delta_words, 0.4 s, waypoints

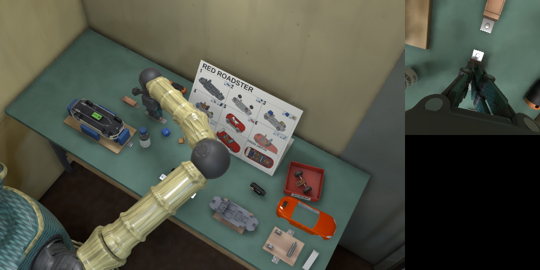R -173 1562 1007, -1 100 1, 54 0 84, 7. Camera 2355, 1 87 50, 100 -1 0

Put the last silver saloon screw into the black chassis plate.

R left 24 up 76 near 1 close 7
